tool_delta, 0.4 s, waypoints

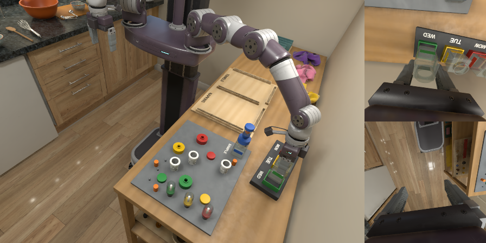R -292 444 898, 0 100 0, 85 0 -52, 94. L 443 632 462, 11 99 -9, 62 0 78, 54. Base. Camera 1641, 7 69 72, 99 -10 0

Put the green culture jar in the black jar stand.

R500499500 L501500506500499500494 B500501500
